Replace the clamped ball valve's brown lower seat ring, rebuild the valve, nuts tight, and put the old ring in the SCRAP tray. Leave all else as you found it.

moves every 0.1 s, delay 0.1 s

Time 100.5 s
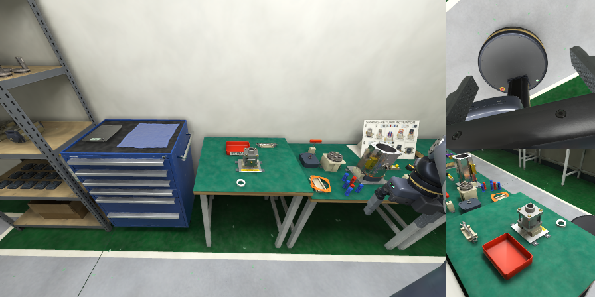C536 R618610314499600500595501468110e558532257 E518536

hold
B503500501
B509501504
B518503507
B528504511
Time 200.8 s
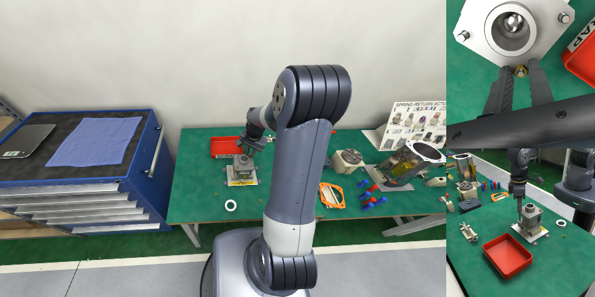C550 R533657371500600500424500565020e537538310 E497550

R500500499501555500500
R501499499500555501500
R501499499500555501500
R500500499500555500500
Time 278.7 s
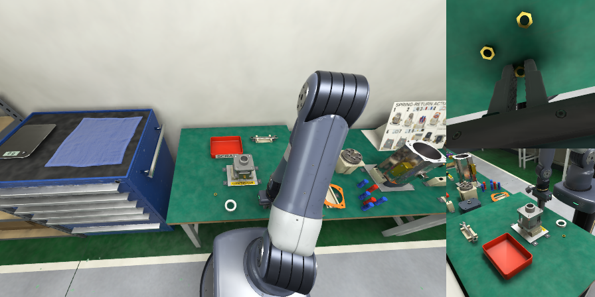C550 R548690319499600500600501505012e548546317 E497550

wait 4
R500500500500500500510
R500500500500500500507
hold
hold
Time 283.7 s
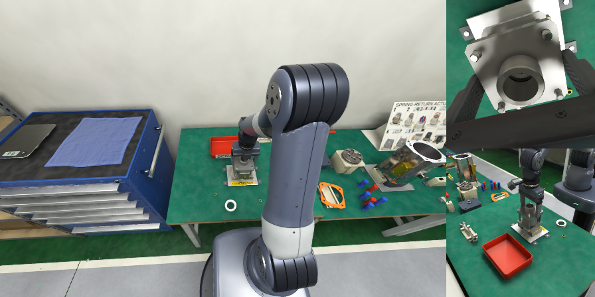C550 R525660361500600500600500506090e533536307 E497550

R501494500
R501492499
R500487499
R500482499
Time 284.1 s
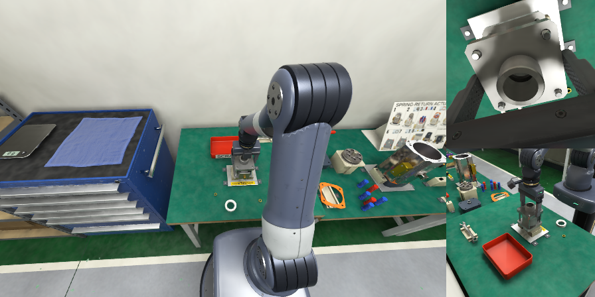C550 R525658361500600500600500506090e533536306 E497550

R498476498
R495477495
R482484487
R469492478
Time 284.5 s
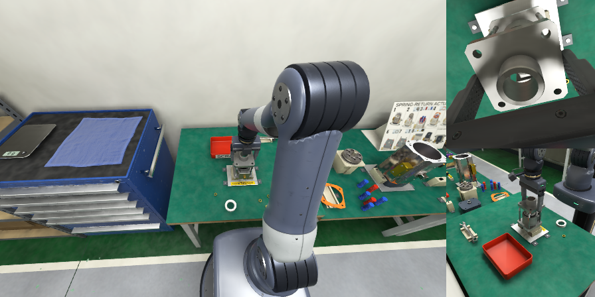C550 R523650360500600500600500506090e534533300 E497550

R461497472
R459500470
R458503470
R457506470
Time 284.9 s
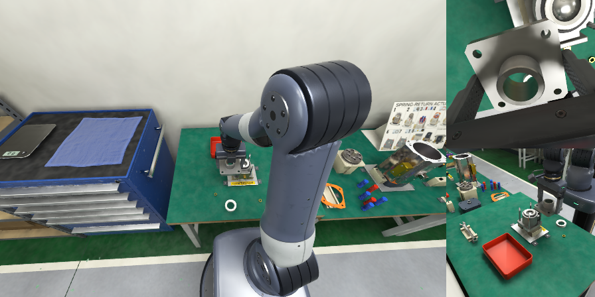C550 R506650348500600500600500506090e529531293 E497550

R458510471500500501500
R460515471
R462521473
R465528475
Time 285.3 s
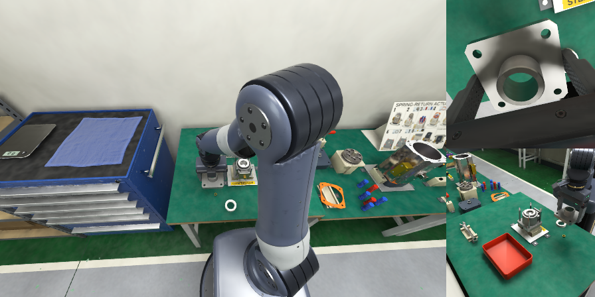C550 R489656336500600500600500506090e521531291 E497550

R470535479
R477540484
R484543488
R490542493
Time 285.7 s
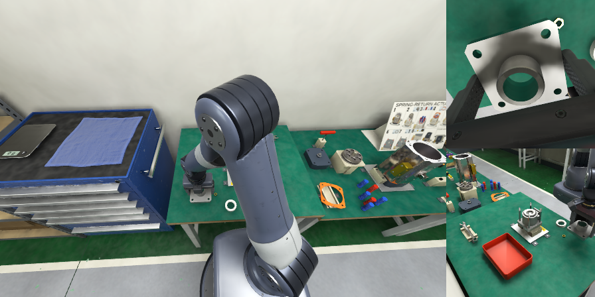C550 R477673328500600500600500506090e507538297 E497550

R496531497
R500521498
R501513499
R501508500
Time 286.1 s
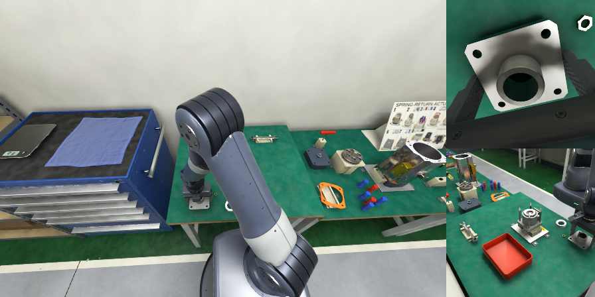C550 R475687326500600500600500506090e497547305 E497550

R501503500
hold
hold
R501497500
hold
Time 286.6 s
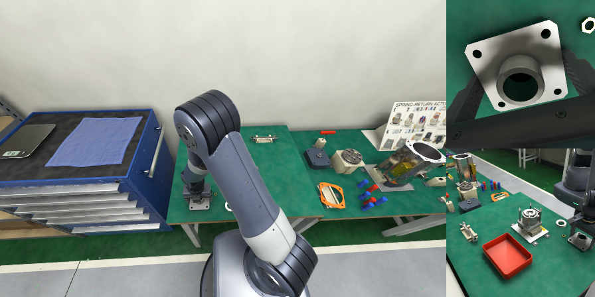C550 R471690325500600500600500505090e491551305 E497550

hold
hold
R501499499500500500514
hold
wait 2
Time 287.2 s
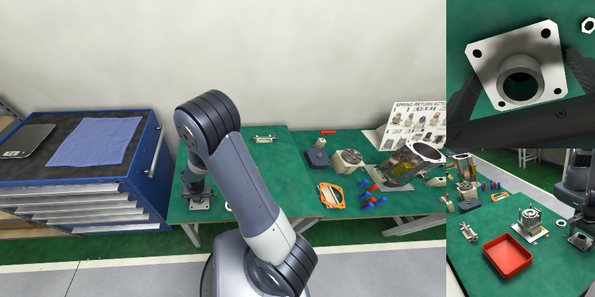C551 R471690325500600500600500505104e492551305 E497550

R501496500
R501486499
R502474499
R503460500
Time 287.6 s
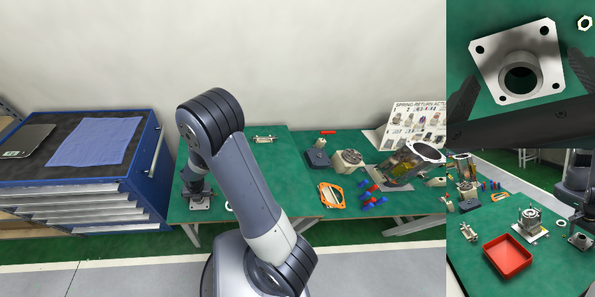C550 R475684326500600500600500506104e497547305 E497550

R506451503500500501460
R513450507500500500460
R521455513500500500460
R529462520500500500465
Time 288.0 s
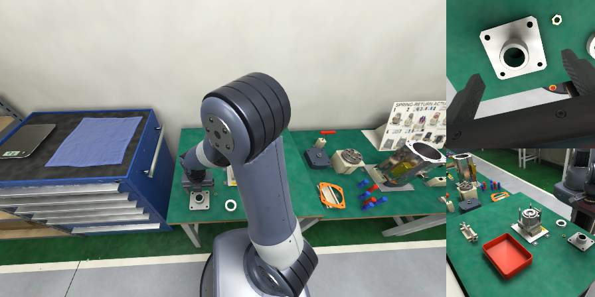C550 R475666328500600500600500505087e506538293 E497550

R537471524
R541480527
R544487529
R545493529
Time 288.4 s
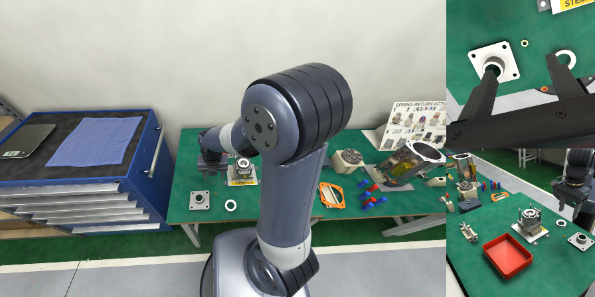C550 R490654339499600500600501505057e519532289 E497550

R545497530500500499500
R546499531
R545501531
R544503529
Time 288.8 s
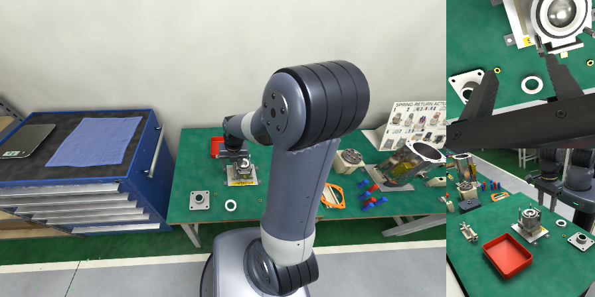C551 R510652352499600500600501505057e526533293 E497550

R537507524
R521514514
R507517505
hold
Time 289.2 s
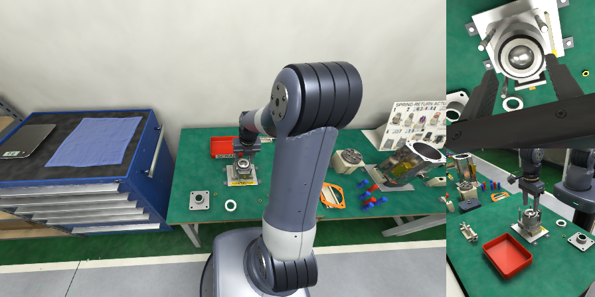C550 R525655361499600500600501506057e534534303 E497550

hold
R500500500
hold
R501502500
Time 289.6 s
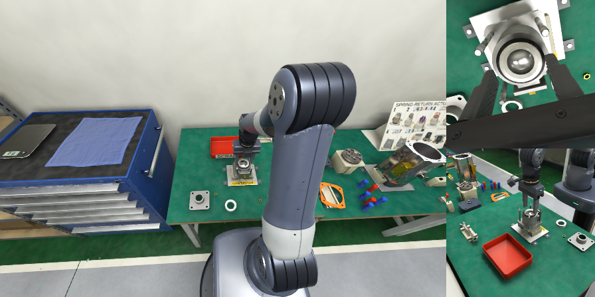C551 R522659360500600500600500505057e530537303 E497550

R501506500
R501509500
R501509500
R501506499
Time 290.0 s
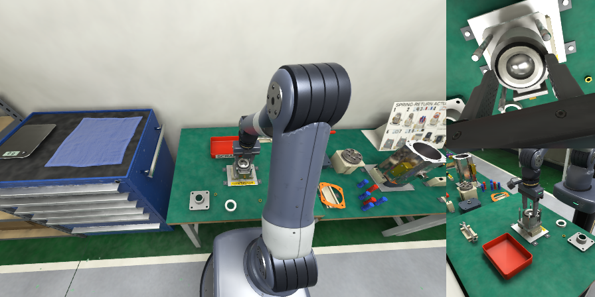C550 R525660362500600500600500506057e533536306 E497550

R500503499
hold
hold
R500500500500500500491
hold
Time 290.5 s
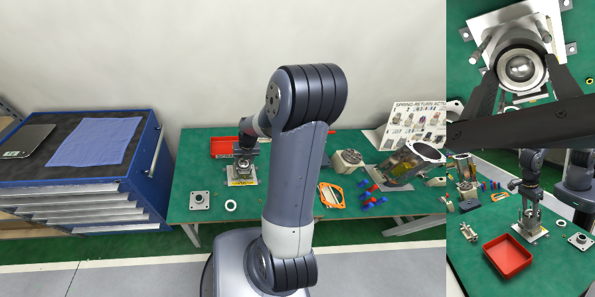C550 R525661362500600500600500506057e533537308 E497550

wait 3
R501500499500500500496
hold
hold
R501489499
R502477498
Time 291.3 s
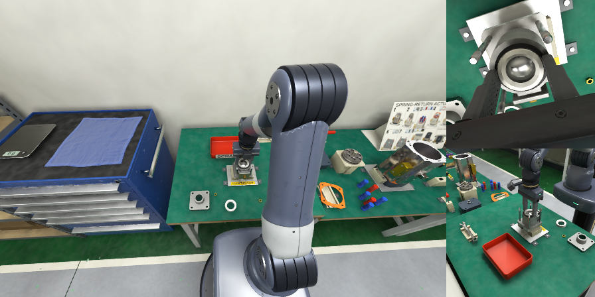C550 R525661362500600500600500506051e533537308 E497550

R506469494
R512469489
R524480478
R535493468
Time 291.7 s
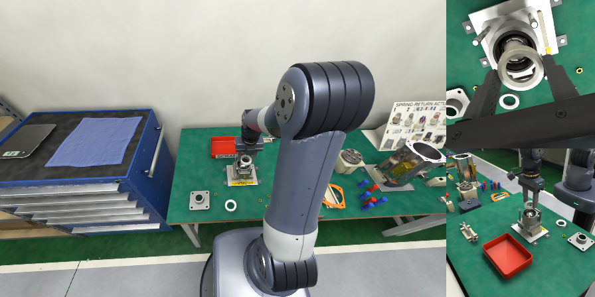C550 R528649360500600500600500506051e535532298 E497550

R540502464
R540506464
R540511464
R539516465
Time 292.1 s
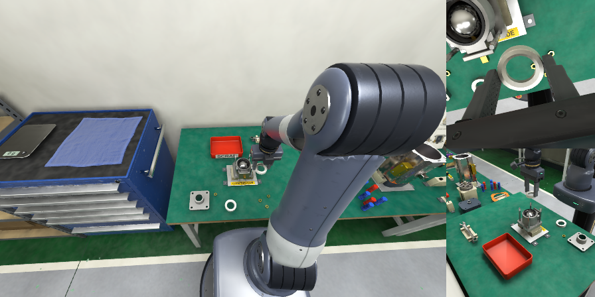C550 R540651344499600500600501505051e537530286 E497550

R536523468
R533530471
R528538476
R522543481
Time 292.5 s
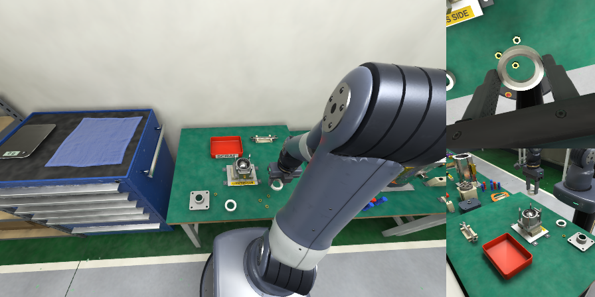C550 R556660330499600500600501505051e543530286 E497550

R515546487
R509544492
R505535496
R502524498
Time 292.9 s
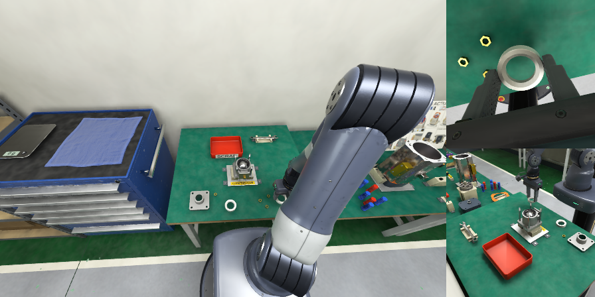C550 R563679324499600500600501505051e554539303 E497550

R501516500
R500511500
R500505500
hold
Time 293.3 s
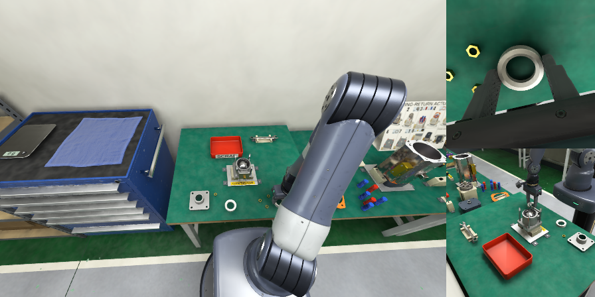C550 R567686325500600500600500506051e562543313 E497550

hold
R500501500500500500513
hold
hold
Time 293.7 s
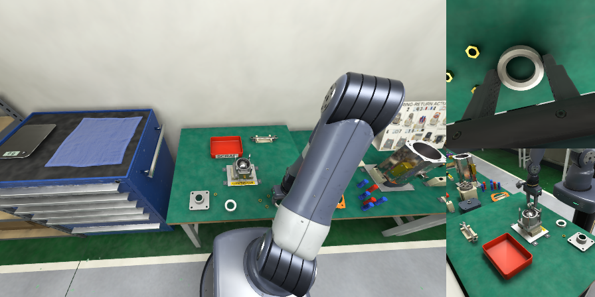C550 R564688324500600500600500505056e558545312 E497550

R500499499
R500493499
R500481500
R497468502500500500522
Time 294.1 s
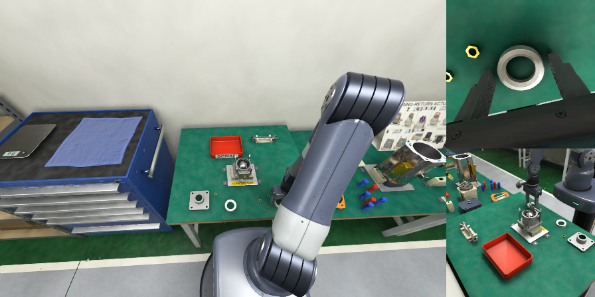C550 R567685325500600500600500506064e562543312 E497550

R493457504
R487452510
R480455517
R473462524
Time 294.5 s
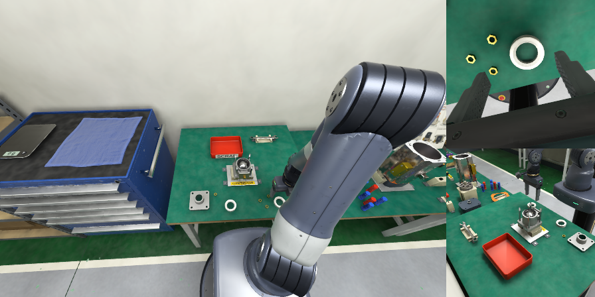C550 R561670326500600500600500505082e548534294 E497550

R468469529
R464477532
R461484534
R460490535
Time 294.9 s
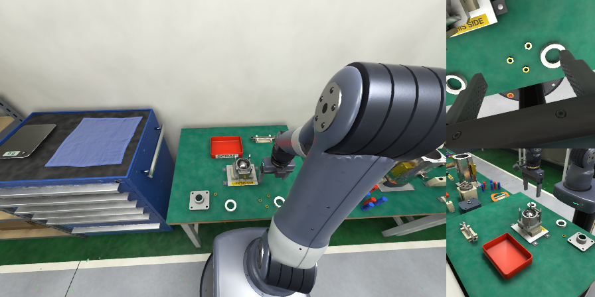C550 R547656338500600500600500505086e539530287 E497550

R459494537
R460498537
R462503535
R471510526
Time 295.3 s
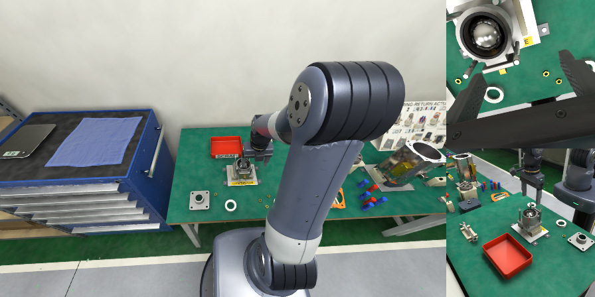C550 R530653354500600499600500505086e533533295 E497550

R486518512
R497517503
R501509499
hold
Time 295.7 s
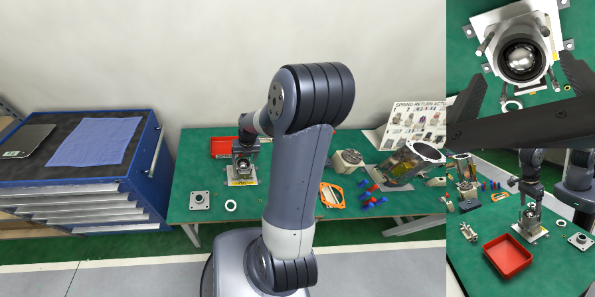C550 R525657362500600499600500506086e533535305 E497550

hold
hold
R501509500
R501520500
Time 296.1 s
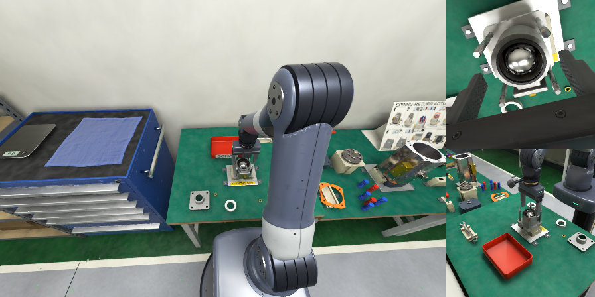C550 R525658362500600500600500506086e534536305 E497550

R500527500
R500527500
R500522500
R501515499
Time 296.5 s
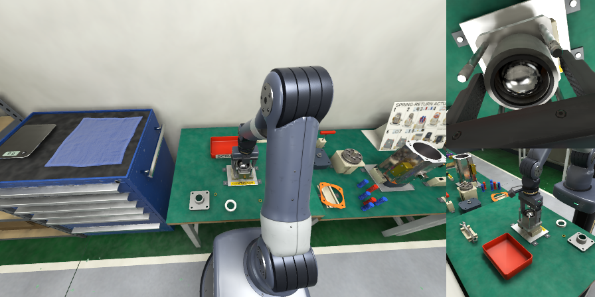C550 R525669362500600499600500506086e532540313 E497550

R501508499
hold
hold
R500499499501500500475
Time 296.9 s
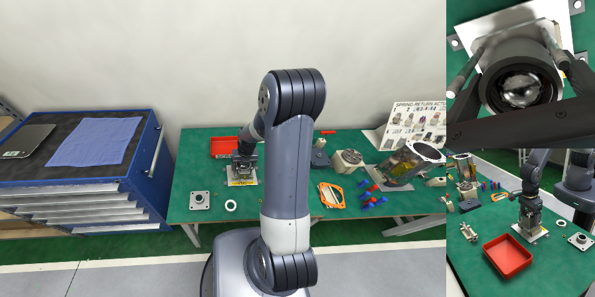C550 R525672362500600500600500506086e532542316 E497550

hold
hold
hold
hold
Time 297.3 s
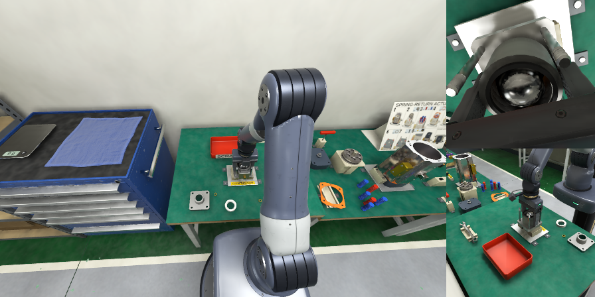C550 R525672362500600500600500506072e532542316 E497550

hold
R501489500
R501478499
R501470499
R500466499
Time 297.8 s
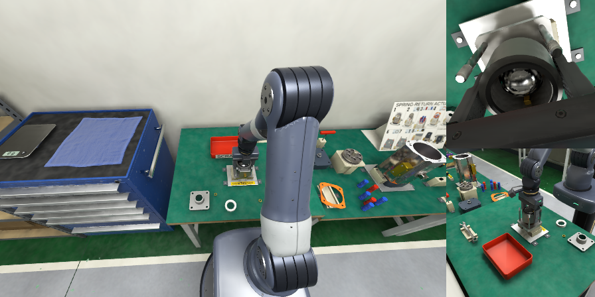C550 R525667361500600500600500506072e533540313 E497550

R500466499
R500468499
R501472499
R501476500
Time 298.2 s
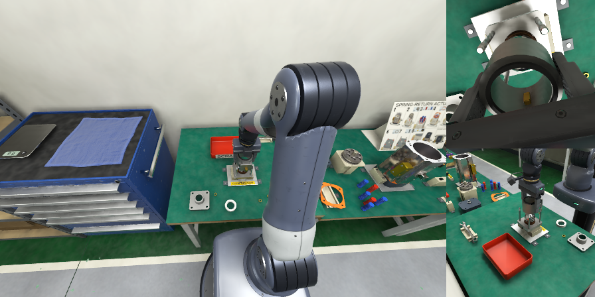C550 R525653362500600501600500506072e534534303 E497550

R501485500
hold
hold
hold
hold
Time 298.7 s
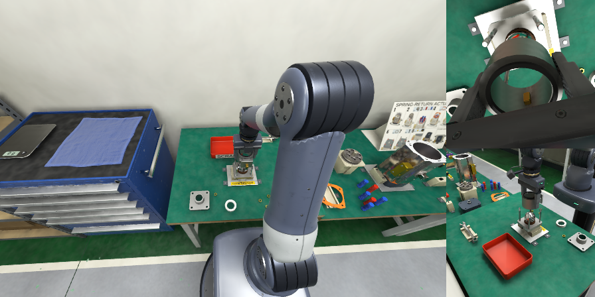C550 R525649362500600501600500506072e534533299 E497550

R490494501
R478491503
R463493506
R453500508
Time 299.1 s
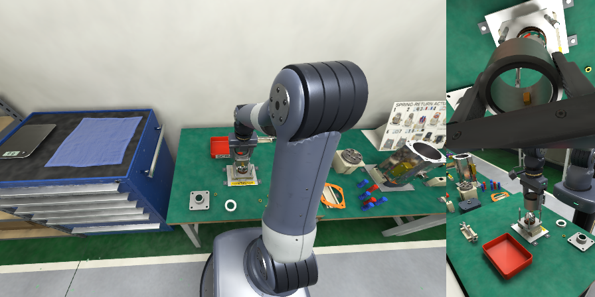C550 R519647363500600501600500506072e533533299 E497550

R448507509499500501500
R449513509
R453522508
R458530507
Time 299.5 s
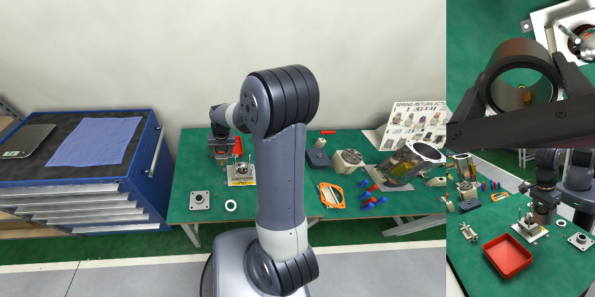C550 R497652367500600500600500506072e523537306 E497550

R467539506
R475545504
R484548503
R491546501
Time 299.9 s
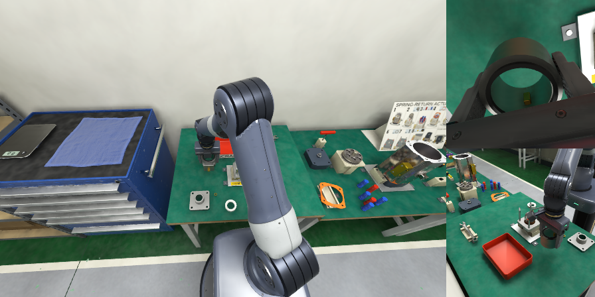C550 R483671369500600500600500506072e512548317 E497550

R497536500
R500524500
R501515500
R501510499
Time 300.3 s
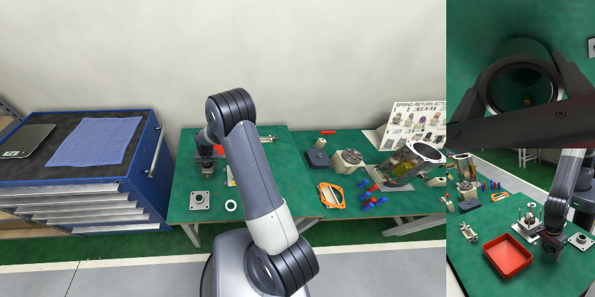C550 R481686369500600500600500506072e506558325 E497550

hold
R501500499
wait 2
R501497499500500500500
hold
